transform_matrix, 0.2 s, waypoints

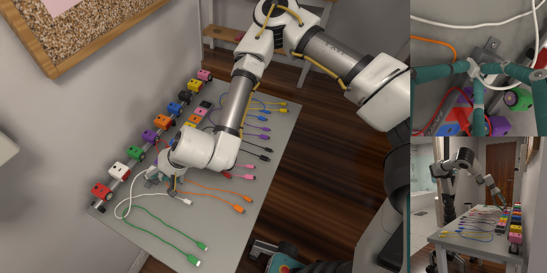R 600 -27 39, 51 0 -86, 86 -1 51, 14, tips 0 -20 200, 9 5 200, -8 5 200. Base. Camera 277 201 681, 32 -53 -79, -88 -47 -4
matrix: 0.010 0.859 0.512 0.600 1.000 -0.008 -0.005 -0.027 0.000 0.512 -0.859 0.039; gripper: 0.014; thumb: 0.000 -0.020 0.200; index: 0.009 0.005 0.200; middle: -0.008 0.005 0.200
base: 0.000 0.000 0.000

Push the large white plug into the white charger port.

matrix: 0.010 0.857 0.515 0.602 1.000 -0.008 -0.006 -0.028 -0.001 0.515 -0.857 0.038; gripper: 0.006; thumb: 0.000 -0.018 0.200; index: 0.005 0.002 0.200; middle: -0.004 0.002 0.200
